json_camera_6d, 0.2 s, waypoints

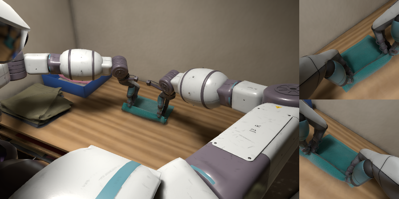R 57 76 974, -23 89 39, 29 -32 90, 0, tips 22 45 154, 30 65 155, 6 63 154. L -108 20 1026, -14 92 36, -43 27 -86, 0, tips 21 -44 155, 30 -63 155, 5 -62 154. Base. Camera 683, 9 -81 -58
{"right": {"position": [0.057, 0.076, 0.974], "rotation": [-0.929, -0.320, 0.185, 0.290, -0.317, 0.903], "gripper": 0.000, "thumb": [0.022, 0.045, 0.154], "index": [0.030, 0.065, 0.155], "middle": [0.006, 0.063, 0.154]}, "left": {"position": [-0.108, 0.020, 1.026], "rotation": [0.891, 0.274, -0.361, -0.432, 0.275, -0.859], "gripper": 0.000, "thumb": [0.021, -0.044, 0.155], "index": [0.030, -0.063, 0.155], "middle": [0.005, -0.062, 0.154]}, "base": [0.000, 0.000, 0.000]}

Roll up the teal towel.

{"right": {"position": [0.062, 0.070, 0.985], "rotation": [-0.918, -0.344, 0.196, 0.286, -0.234, 0.929], "gripper": 0.000, "thumb": [0.022, 0.061, 0.149], "index": [0.029, 0.056, 0.152], "middle": [0.006, 0.061, 0.152]}, "left": {"position": [-0.103, 0.015, 1.036], "rotation": [0.902, 0.260, -0.346, -0.400, 0.198, -0.895], "gripper": 0.000, "thumb": [0.022, -0.064, 0.150], "index": [0.029, -0.052, 0.151], "middle": [0.006, -0.059, 0.153]}, "base": [0.000, 0.000, 0.000]}
